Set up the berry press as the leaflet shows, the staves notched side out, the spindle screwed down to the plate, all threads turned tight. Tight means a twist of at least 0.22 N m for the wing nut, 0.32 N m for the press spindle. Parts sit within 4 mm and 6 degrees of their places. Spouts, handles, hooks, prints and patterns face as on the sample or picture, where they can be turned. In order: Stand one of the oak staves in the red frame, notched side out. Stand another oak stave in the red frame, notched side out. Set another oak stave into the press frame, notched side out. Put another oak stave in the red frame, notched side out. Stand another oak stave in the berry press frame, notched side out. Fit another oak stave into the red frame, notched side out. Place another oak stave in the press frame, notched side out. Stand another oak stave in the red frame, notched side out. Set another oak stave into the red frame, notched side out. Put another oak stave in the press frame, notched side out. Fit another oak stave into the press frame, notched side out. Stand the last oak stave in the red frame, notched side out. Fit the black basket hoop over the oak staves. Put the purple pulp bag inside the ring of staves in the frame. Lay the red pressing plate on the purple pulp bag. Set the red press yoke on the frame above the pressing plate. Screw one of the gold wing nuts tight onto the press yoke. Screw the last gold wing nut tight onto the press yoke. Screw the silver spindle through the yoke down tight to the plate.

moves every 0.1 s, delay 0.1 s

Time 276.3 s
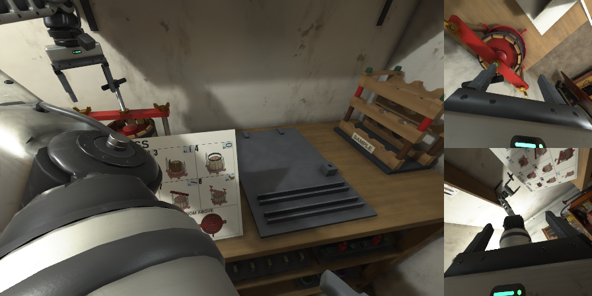C538 R516562255427489568459586470110e530607163 L405553375500600500429501430088e410505302 E557538

L482500528500492500500
L492500534500491501500
L507501533500492501500
L521502524500492500500
L530502509501492500500
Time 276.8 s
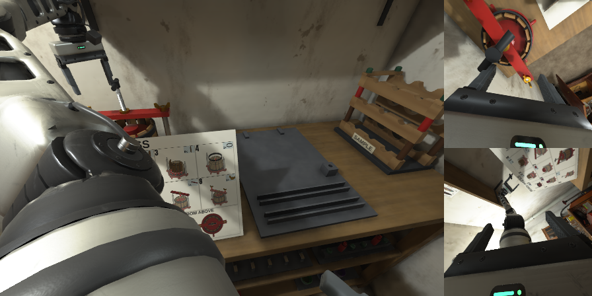C538 R516562255427489568459586470110e530606163 L406553388500600500439500421088e419508318 E557538

L532501492501492500500
L529500478501492500500
L522500468500492499500
L511500462500492499500e481494464
L498501465499492499500e483499468
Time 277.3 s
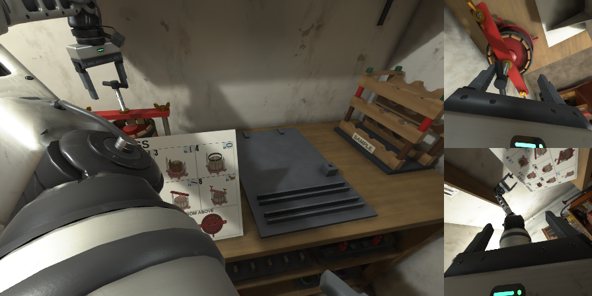C538 R516562255427489568459586470110e530606163 L418553376500600501452501412089e412503304 E557538

L484501477499492500500e490501480
L475501493499492500500
L472501509500492500500
L477501516500493500500
L487500511
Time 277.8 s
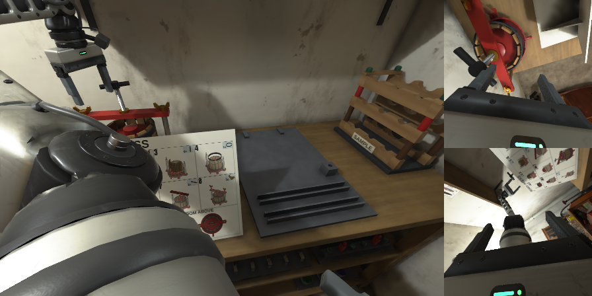C538 R516562255427489568459586470110e530607163 L408554374500600500465500406088e410504302 E557538

L496500504
hold
hold
hold
L496500517500496500500
L496500531500493500500
